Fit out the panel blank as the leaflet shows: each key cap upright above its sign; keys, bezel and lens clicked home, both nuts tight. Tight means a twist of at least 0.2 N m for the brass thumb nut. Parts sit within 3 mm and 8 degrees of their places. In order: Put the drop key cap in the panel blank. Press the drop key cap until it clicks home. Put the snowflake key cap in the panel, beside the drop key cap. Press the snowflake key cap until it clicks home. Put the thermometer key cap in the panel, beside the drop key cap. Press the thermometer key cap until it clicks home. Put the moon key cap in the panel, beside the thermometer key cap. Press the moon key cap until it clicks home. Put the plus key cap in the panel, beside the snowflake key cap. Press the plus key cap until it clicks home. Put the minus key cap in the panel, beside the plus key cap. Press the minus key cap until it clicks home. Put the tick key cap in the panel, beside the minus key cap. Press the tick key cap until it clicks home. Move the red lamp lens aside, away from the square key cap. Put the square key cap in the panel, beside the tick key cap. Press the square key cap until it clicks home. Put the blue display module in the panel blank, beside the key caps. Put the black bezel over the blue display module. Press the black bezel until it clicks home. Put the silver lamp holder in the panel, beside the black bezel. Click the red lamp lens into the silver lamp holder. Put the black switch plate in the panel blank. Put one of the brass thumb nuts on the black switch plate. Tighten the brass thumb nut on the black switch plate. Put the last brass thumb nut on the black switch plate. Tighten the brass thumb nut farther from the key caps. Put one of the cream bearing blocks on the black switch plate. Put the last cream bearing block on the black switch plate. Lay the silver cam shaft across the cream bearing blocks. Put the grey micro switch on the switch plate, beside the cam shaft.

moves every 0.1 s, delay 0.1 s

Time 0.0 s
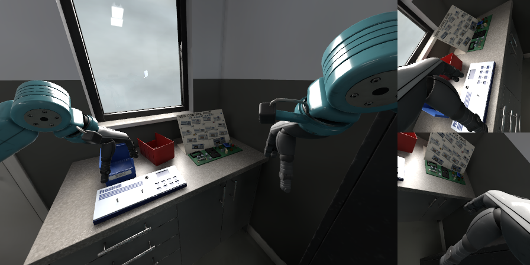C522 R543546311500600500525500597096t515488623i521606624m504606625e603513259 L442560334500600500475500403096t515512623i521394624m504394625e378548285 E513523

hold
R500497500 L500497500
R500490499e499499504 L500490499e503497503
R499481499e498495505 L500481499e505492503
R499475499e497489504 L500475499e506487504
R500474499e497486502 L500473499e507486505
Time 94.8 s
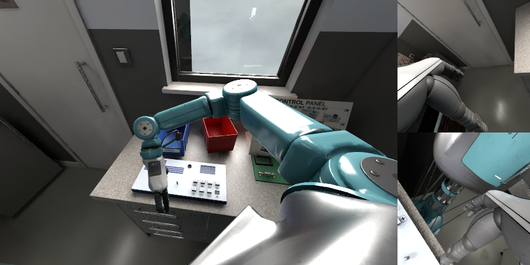C541 R471610302500600500517500402096t515489623i523605624m506599625e530546338 L377552260500600500558500419096t515512623i521394624m504394625e373547184 E463541

Ri501501500
hold
R504500501500502500500t500505501i500490501m500491500
R511500502500504500500t500511501i500485501m500488500
R521501505501509500500t500513501m500488500
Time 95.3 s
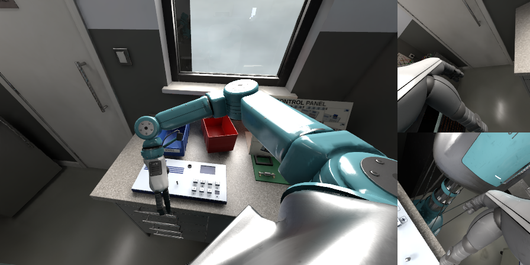C541 R473610302500600500515500401090t515492624i524597626m507598625e533546339 L377553260500600500558500419096t515512623i521394624m504394625e373547184 E463541

R532502507502514500500t500514500i500490500m500488500e543493506
R543502509503521500500t500513500i500488500m500488500e560490504
R552502512504527500500t500513500i500487500m500488500
R557503513505531499500t500513500i500488500m500488500
R558503514505534498500t500512500i500488500m500488500
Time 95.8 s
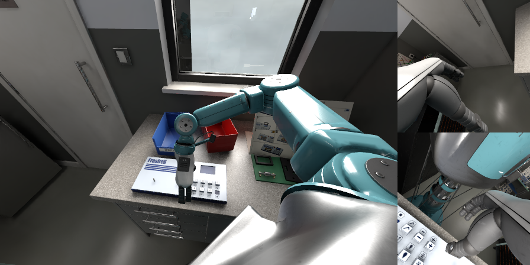C541 R496611307502600507474507404053t515512624i524579625m507581625e566542337 L377552259500600500558500419096t515512623i521394624m504394625e373547184 E463541

R556503514505537497500t500510500i500488500m500488500
R554503514505538496500t500509500i500495500m500490500
R553503514505538496500t500508500i500495500m500495500
R553503513504539496500t500503500m500497500
R551503513502540495500t500503500
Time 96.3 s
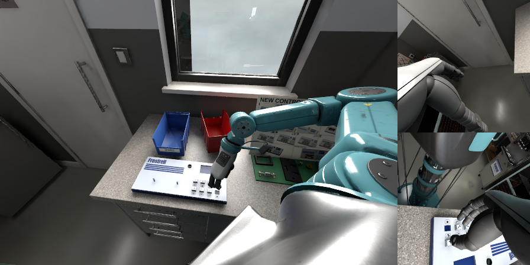C541 R526613314514599510419517444028t515525624i524568625m507568625e604543312 L377552259500600500558500419096t515512623i521394624m504394625e373547184 E463541

R550503513501541495500m500497500
R550503513501541496500t500506499i500497499m500496499e534503436
R550502513501541496500t500501500i500499500m500499500e525503437
R550503512500541497500m500501500e516502442
R550503511500541498500i500501500e511500444
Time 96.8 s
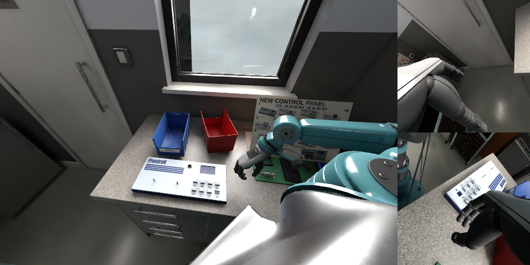C541 R550615319523597498403523508022t515528624i524565625m507565625e618544285 L377553260500600500558500419096t515512623i521394624m504394625e373548184 E463541

R549503511500542498500i500501500e507501448
R550502511500542499500e502500455
R550503509501542500500e499501458
R550503508501542500500e498496464
R550502507502541501500e498479473
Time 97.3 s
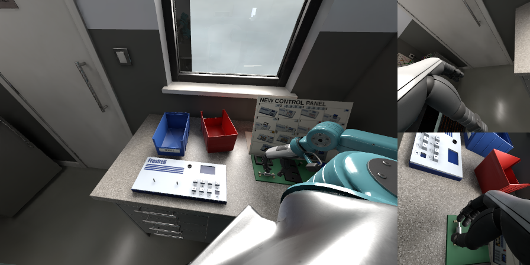C541 R579616323514597480443524579024t515527624i524566625m507566625e621544254 L377553260500600500558500419096t515512623i521394624m504394625e373547184 E463541

R551502506503541501500e497468484
R552503505503542500500e497466491
R552503505504542500500e496472496
R553502504505541500500e496479498
R553503503506540499500e498487498
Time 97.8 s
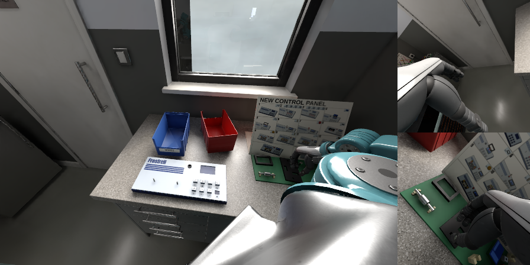C541 R607617325497598482514518597024t515527624i524567625m507566625e619528249 L377552259500600500558500419096t515512623i521394624m504394625e373547184 E463541

R554503503506540498500e499492502
R555503503506540497500e500494508
R556503504505539496500e501494515
R557503504504538495500e503502517
R557504505504535494500e504512515
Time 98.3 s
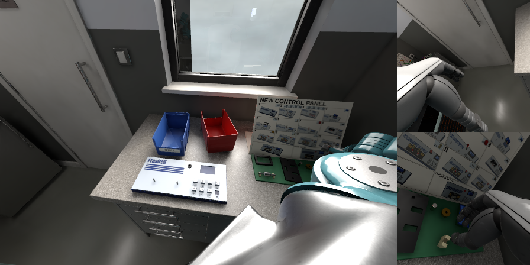C541 R636619327495600496576507565025t515527624i524567625m507566625e619525254 L377553260500600500558500419096t515512623i521394624m504394625e373547184 E463541

R556505505503532495500e504517517
R548509505502527496500e504519520
R536515505501520497500
R522514504500513498500
R509508502
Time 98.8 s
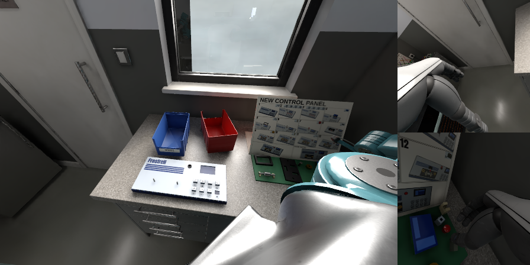C541 R658623329499600500596500529025t515527624i524567625m507567625e621532262 L377552260500600500558500419096t515512623i521394624m504394625e373547184 E463541

hold
hold
hold
hold
hold
R499505503
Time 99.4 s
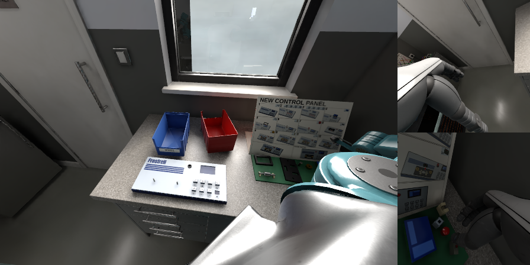C541 R659624329500600500597500526025t515527624i524567625m507566625e621534264 L377552260500600500558500419096t515512623i521394624m504394625e373547184 E463541

R498510506
R499514506
R499516504
R499515502
R499513501
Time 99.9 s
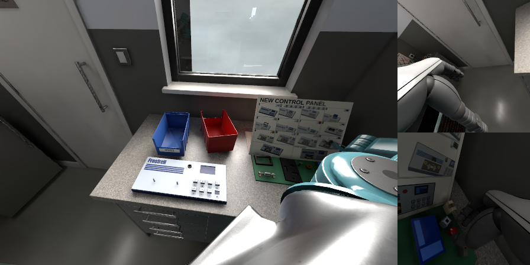C541 R659631331500600500596500526025t515527624i524567625m507566625e621538268 L377552260500600500558500419096t515512623i521394624m504394625e373547184 E463541

R500510500
R500507500
R500504500
hold
hold
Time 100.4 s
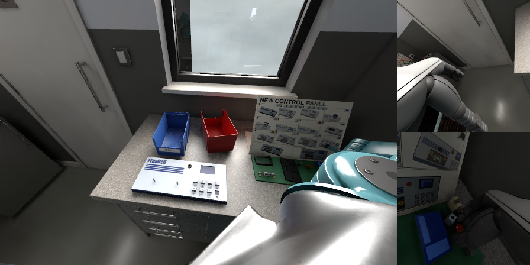C541 R659635331500600500596500526025t515527624i524567625m507566625e621540270 L377552260500600500558500419096t515512623i521394624m504394625e373547184 E463541

hold
Rt500505500i500496500m500495500
R500500500500499500500
Rt500505500i500496500m500495500
R500500500500501500500t500504500i500495500m500495500
R500500500500501500500t500504500m500495500
R500500500500499500500t500499500i500495500m500499500
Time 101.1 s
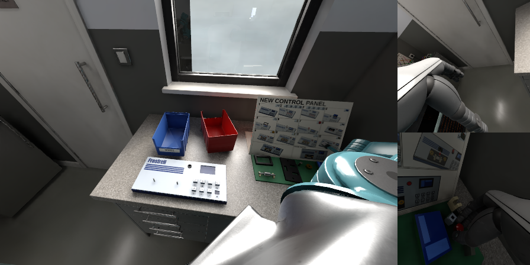C541 R659635331500600500596500526015t516532624i524562625m507561625e621540270 L377552260500600500558500419096t515512623i521394624m504394625e373547184 E463541

R500500500500499500500i500497500
R500499500500501500500t500507498i499498499m499496498
R500495500t501514496i499497498m499493497
R500489500t501512497i499498499m500495498
R500479499t501511497i499496499m500495498
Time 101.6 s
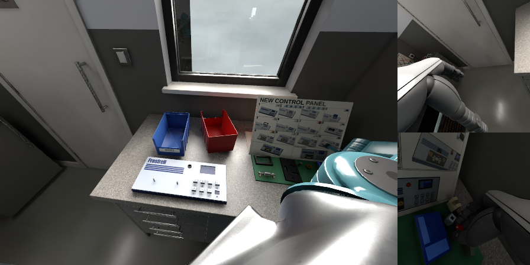C541 R659633331500600500597500526011t516533624i524559625m506559625e621538269 L377552260500600500558500419096t515512623i521394624m504394625e373547184 E463541

R500471496m500494498
R501469482i499495498
R502475467t500512496i499494498
R503494460t500514496m500493497
R503514462t500515495i499493498m499492497e497489485
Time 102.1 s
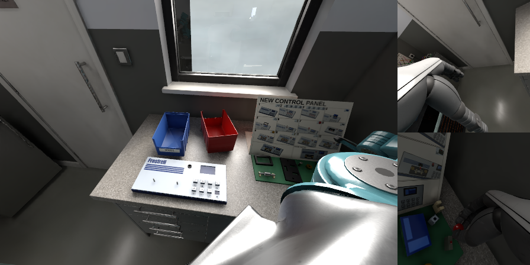C541 R659620324501600500597499526011t516533624i524559625m506559625e621530259 L377552260500600500558500419096t515512623i521394624m504394625e373547184 E463541

R501527475t500513496i499494498m499493497e500497504
R500528489t500511496i499495498m500494497
R500518498t500510497
hold
Ri499496499
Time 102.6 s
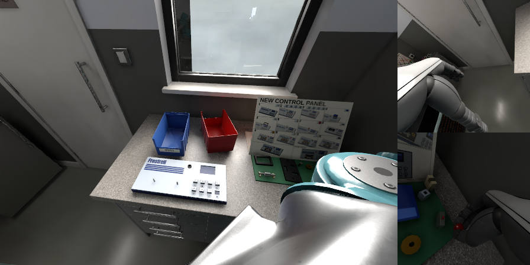C541 R659631313500600500597500526010t515534624i524559625m506559625e620531257 L377553260500600500558500419096t515512623i521394624m504394625e373547184 E463541

R500500500
hold
hold
hold
R501500499
hold
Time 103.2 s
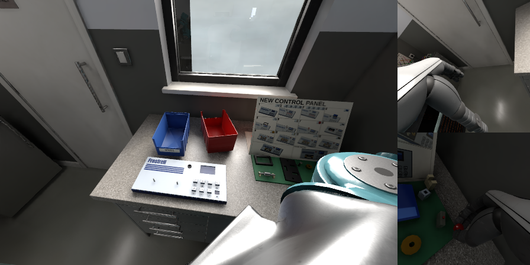C541 R659631313500600500597500526011t515534624i524559625m507559625e620531257 L377553260500600500558500419096t515512623i521394624m504394625e373547184 E463541

hold
hold
R500501500
R500504500
R500506501
R499506501
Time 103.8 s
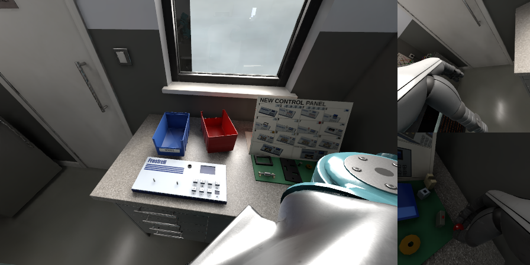C541 R660631313500600500597500526011t515534624i524559625m507559625e621532257 L377553260500600500558500419096t515512623i521394624m504394625e373547184 E463541

R499505501
R500505500
R500506500
R500504500
hold
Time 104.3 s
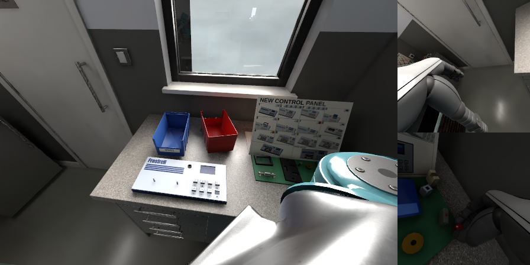C541 R660635313500600500597500526011t515534624i524559625m507559625e621534258 L377553260500600500558500419096t515512623i521394624m504394625e373547184 E463541

hold
R500501500t500506498i500497499m499496498
Rt500501500i500499500m500499500
Rt500499500i500501500m500501500
Rt500498500i500502500m501502500
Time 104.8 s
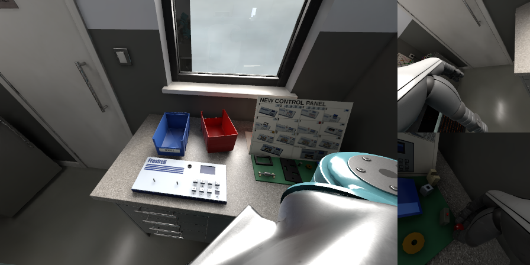C541 R660635313500600500597500526011t515533624i524559625m506559625e621534258 L377553260500600500558500419096t515512623i521394624m504394625e373547184 E463541

R500500500t500498500i500503500m500502500
R500499500t500497500i500503500m500503500
R500495500t500493500i499506500m500507500
R500491500t500495500m500506500
R500487500t500497500m500504500
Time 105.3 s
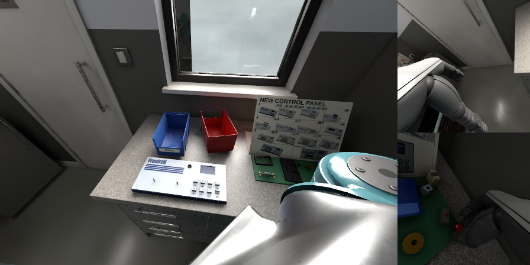C541 R660633313500600500597500526022t515528624i524565625m507565626e621533257 L377553260500600500558500419096t515512623i521394624m504394625e373547184 E463541

R500485500i500501500
R500487500
R501490500
R500495500
hold
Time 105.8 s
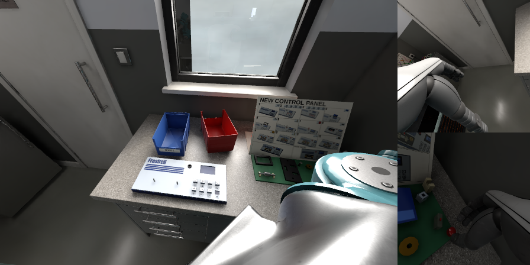C541 R660627313500600500597500526026t515526624i523567625m507568626e620528256 L377553260500600500558500419096t515512623i521394624m504394625e373547184 E463541

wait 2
Rt500499501i500502501m500499499
Rt500491502i499512503m499491494
Rt500478502i497525502m498481478
Rt500468499i493532498m499479463
Rt500470497i493527496m501487460
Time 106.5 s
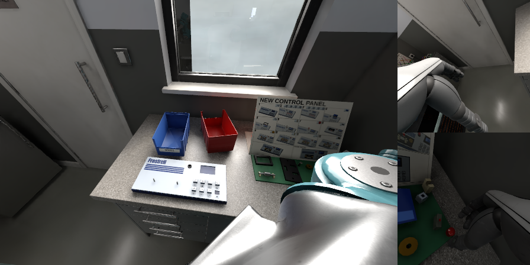C541 R660627313500600500597500526047t515508627i521590628m505549605e620528256 L377553260500600500558500419096t515512623i521394624m504394625e373547184 E463541

Rm501494471
Rm500498488
Rm500499494
hold
Rt500499500
hold
R500497501t500505501i499490501
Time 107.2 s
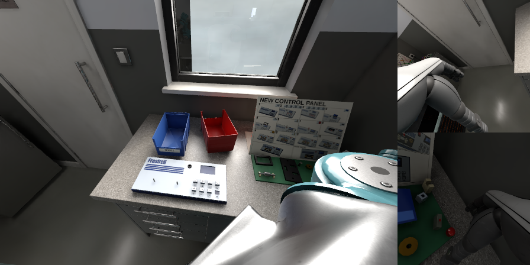C541 R660627313500600500597500526071t515488623i516605624m506544575e620528256 L377553260500600500558500419096t515512623i521394624m504394625e373547184 E463541

R500491502t500511501i499485501
R501486510499500502500t500513501i499485501
R503483523499500504500t500512501i500487500
R504486535498492505500i500487500
R503491541497478505500i500488500
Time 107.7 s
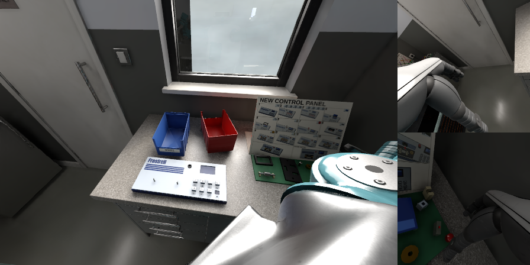C541 R660621320496600499596504527048t515502627i515586625m506544575e619523264 L377553260500600500558500419096t515512623i521394624m504394625e373547184 E463541

R503495535498471504500t500501498i500488500
R502498522500471502500t500506499i500488500
R501499513501473500500t500509499i500489500e499500507
R501499510501474499500t500510500i500495500
R500500508501473498500t500511500i500496500
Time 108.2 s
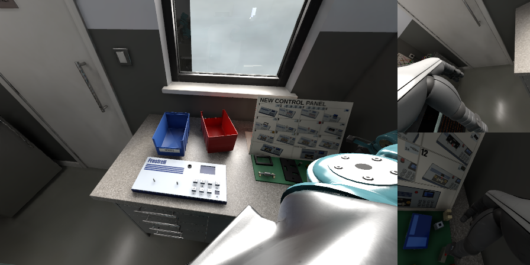C541 R661619333494600494572509569031t515510624i515568625m506544575e619524271 L377552260500600500558500419096t515512623i521394624m504394625e373547184 E463541

R500501506502471499500t500511500
R500502504503469499500t500511500
R499503504503466499500t500501500i500497500
R498504504504463498500t500504499i501493498m500500498
R498507505504465499500t500504500i500500499m500500499
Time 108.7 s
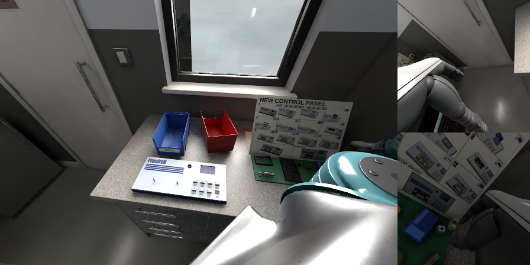C541 R662620336499600497524504597017t515522625i515565626m506544575e621548259 L377552260500600500558500419096t515512623i521394624m504394625e373547184 E463541

R499511505502470499500t500505499i500498499
R500509505501480499500t501509499i501495499m500500498
R500504502500491500500t500499500i500503501m500500501
Rt500505499i500498500m500499500
Rt500498501i499506502m500500502
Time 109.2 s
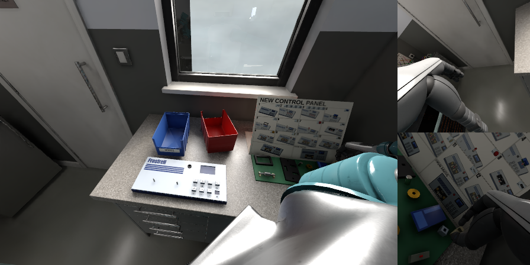C541 R661623338499600500487500599009t516528624i516562624m506544573e619558266 L377552260500600500558500419096t515512623i521394624m504394625e373547184 E463541

Rt500500501i499503501
R500501501
R497505500
R494510499
R494514499
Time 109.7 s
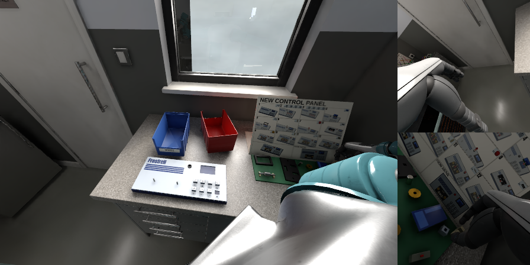C541 R660625338500600500487500599012t515528625i515566626m506544574e619558265 L377552260500600500558500419096t515512623i521394624m504394625e373547184 E463541

R496516500
R498515500
R499513500
R500510499
R501506500
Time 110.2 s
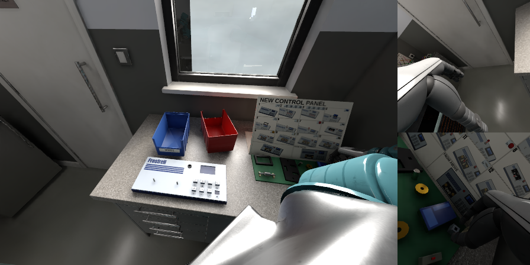C541 R659632338500600500488500599012t515528625i515566626m506544574e618563266 L377552260500600500558500419096t515512623i521394624m504394625e373547184 E463541

R501503500
R500501500
hold
hold
Rt500505500i500495500
R500500500500499500500t500506500i501494500
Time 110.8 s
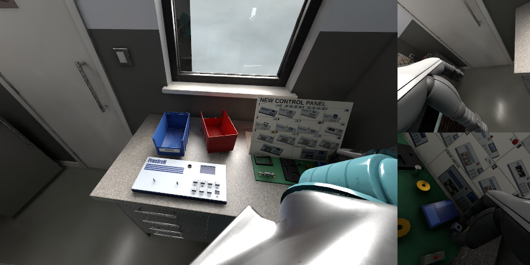C541 R659633338500600500487500599012t515528625i515566626m506544574e618563267 L377552260500600500558500419096t515512623i521394624m504394625e373547184 E463541

Rt500506500i501494500
R500500500500500500500t500506500i501493500
Rt500501499i500498499
R500500500t500506498i500493498m500500499
Rt501511496i502489496m500500497
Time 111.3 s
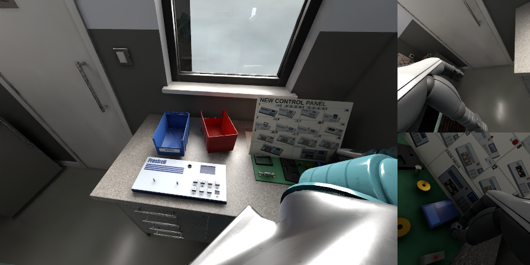C541 R659633338500600500487500599004t515533625i516560626m506544574e618563267 L377552260500600500558500419096t515512623i521394624m504394625e373547184 E463541

R500499500t501514495i502487495
R500493500m500500497
R499485500t501514496i502487495m500500497
R495474499500497500500m500500497
R488468497500493500500m500500497e505478484
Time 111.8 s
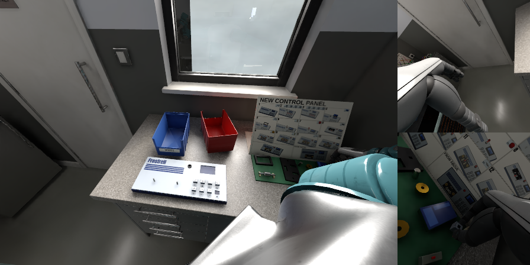C541 R659630338500600499487500599002t515534624i516559625m506544571e618561266 L377552260500600500558500419096t515512623i521394624m504394625e373547184 E463541

R470472493500486500500e504480477
R452480490500478500500m500500497e501487473
R442489488500473500500e499492475
R439496487500470501500e499498484
R439499487500467501500m500500497e499501491
